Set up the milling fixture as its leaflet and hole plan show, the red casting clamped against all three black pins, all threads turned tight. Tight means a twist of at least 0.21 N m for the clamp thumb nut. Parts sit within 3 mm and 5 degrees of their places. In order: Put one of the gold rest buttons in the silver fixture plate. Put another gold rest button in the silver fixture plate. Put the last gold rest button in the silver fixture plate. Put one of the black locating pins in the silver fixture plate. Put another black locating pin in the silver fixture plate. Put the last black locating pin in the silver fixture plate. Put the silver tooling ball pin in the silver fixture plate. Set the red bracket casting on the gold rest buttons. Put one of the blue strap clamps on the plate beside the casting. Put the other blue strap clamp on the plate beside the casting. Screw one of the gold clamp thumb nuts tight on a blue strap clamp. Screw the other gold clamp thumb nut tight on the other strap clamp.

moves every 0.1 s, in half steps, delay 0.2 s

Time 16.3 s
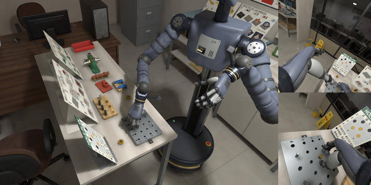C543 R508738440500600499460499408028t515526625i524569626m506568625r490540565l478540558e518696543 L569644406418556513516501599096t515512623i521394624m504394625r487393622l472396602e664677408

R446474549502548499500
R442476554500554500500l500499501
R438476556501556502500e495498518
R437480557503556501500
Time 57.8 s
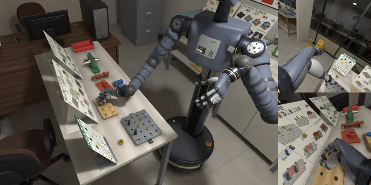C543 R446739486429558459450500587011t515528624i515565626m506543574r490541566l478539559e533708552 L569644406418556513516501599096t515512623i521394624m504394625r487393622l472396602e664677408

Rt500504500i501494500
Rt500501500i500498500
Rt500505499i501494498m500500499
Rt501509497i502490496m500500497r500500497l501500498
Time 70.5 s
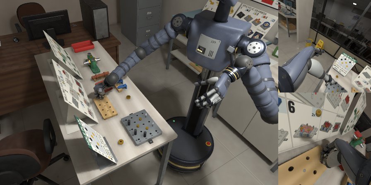C543 R444744499500600500413500550009t515533625i524556626m506558625r490540565l479539559e510690555 L569644406418556513516501599096t515512623i521394624m504394625r487393622l472396602e664677408

R500498500r500500497
R500490500m500496498r500500497l500500498
R500478500t501508498l500500498
R500472500
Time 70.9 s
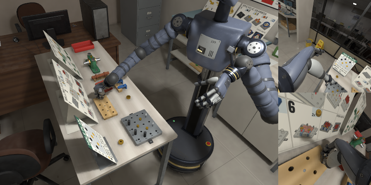C543 R444744499500600500413500550008t515533624i524555626m506557626r490540561l479540555e510690555 L569644406418556513516501599096t515512623i521394624m504394625r487393622l472396602e664677408

R503472498r500501498
R516468485500494500500l500501499
R532466468500488500500
R549472450500480500500
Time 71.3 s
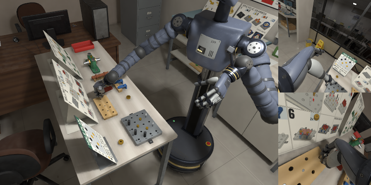C543 R444739499500600500413500550008t515533624i524555626m507557625r490540559l479540553e510689556 L569644406418556513516501599096t515512623i521394624m504394625r487393622l472396602e664677408

R562480434500474500500r499502499
R573486425502470499500
R577490420499468498500e509508473
R576496418499468498500e508508469
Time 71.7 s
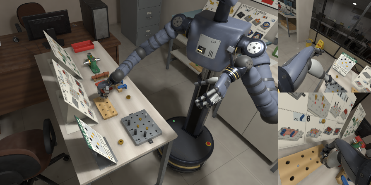C543 R454733489499600500407500537008t515533624i524555626m507557625r490541558l478541553e511690554 L569644406418556513516501599096t515512623i521394624m504394625r487393622l472396602e664677408

R577500420500468500500e512510464
R575502421500470500500e515510460
R572504423500470500500e515510460
R566508432500472500500e517510463
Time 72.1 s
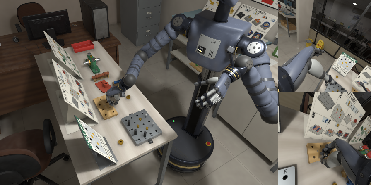C543 R471732471500600500401500513008t515533624i524555626m507557625r490542557l478541553e513692547 L569644406418556513516501599096t515512623i521394624m504394625r487393622l472396602e664677408

R557512440499476498500e516508469
R542516454499482498500
R530520469498488501500
R516518485498494501500
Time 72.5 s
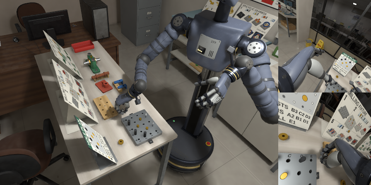C543 R486733456500600500400500493008t515533624i524555626m507557625r490542557l478541553e517694539 L569644406418556513516501599096t515512623i521394624m504394625r487393622l472396602e664677408

R505514497
hold
hold
hold
